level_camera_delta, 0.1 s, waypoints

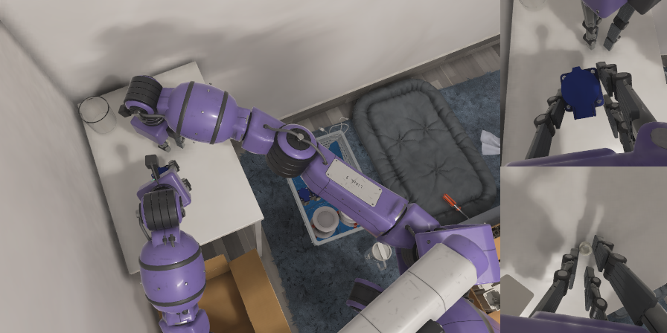R -249 1028 449, 0 100 0, 50 0 87, 16. L -233 976 322, -18 84 51, 86 -11 49, 51. Camera 1062, -3 94 35, 100 3 0

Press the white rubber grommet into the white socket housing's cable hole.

R522451497500499501492 L501476498510476479485
